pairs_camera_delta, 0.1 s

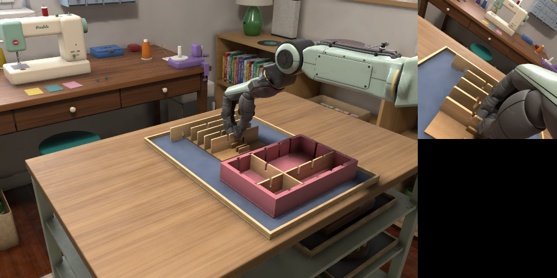R 69 -20 981, -11 88 46, -59 -43 68, 0, tips 19 49 148, 30 66 150, 9 66 149, -14 49 74. Base. Camera 1330, 2 -90 -44

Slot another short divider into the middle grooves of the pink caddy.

position x=+0 y=+1 z=+0 rotation rx=-0.3 ry=+0.0 rz=-0.1 thumb thumb_x=+4 thumb_y=+30 thumb_z=-14 index index_x=-3 index_y=-15 index_z=-7 middle middle_x=-2 middle_y=-14 middle_z=-7 ring ring_x=+0 ring_y=+1 ring_z=-2 | base forward=+0 left=+0 turn_left=+0.0
